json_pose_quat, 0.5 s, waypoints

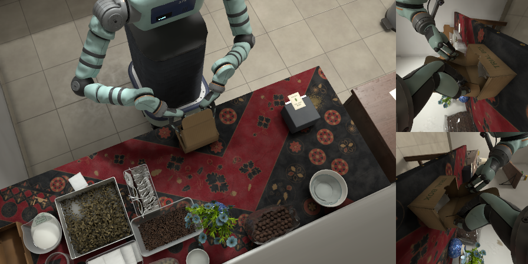R 526 -143 849, 66 -1 -75, 14 98 12, 0, tips 13 30 103, 17 41 104, 3 44 105. L 527 -15 849, 66 -1 -75, -12 99 -12, 0, tips 12 -30 104, 18 -41 104, 3 -44 105. Base. Camera 1036 -356 2318, -30 17 -94, 41 91 4
{"right": {"position": [0.526, -0.143, 0.849], "rotation": [0.354, 0.087, 0.931, 0.030], "gripper": 0.000, "thumb": [0.013, 0.030, 0.103], "index": [0.017, 0.041, 0.104], "middle": [0.003, 0.044, 0.105]}, "left": {"position": [0.527, -0.015, 0.849], "rotation": [0.351, -0.076, 0.933, -0.034], "gripper": 0.000, "thumb": [0.012, -0.030, 0.104], "index": [0.018, -0.041, 0.104], "middle": [0.003, -0.044, 0.105]}, "base": [0.000, 0.000, 0.000]}

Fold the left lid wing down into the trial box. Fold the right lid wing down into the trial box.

{"right": {"position": [0.516, -0.144, 0.827], "rotation": [0.475, 0.068, 0.877, 0.032], "thumb": [0.014, 0.035, 0.103], "index": [0.017, 0.039, 0.103], "middle": [0.003, 0.041, 0.104]}, "left": {"position": [0.517, -0.014, 0.825], "rotation": [0.474, -0.056, 0.878, -0.037], "thumb": [0.014, -0.035, 0.102], "index": [0.017, -0.037, 0.103], "middle": [0.004, -0.041, 0.104]}}
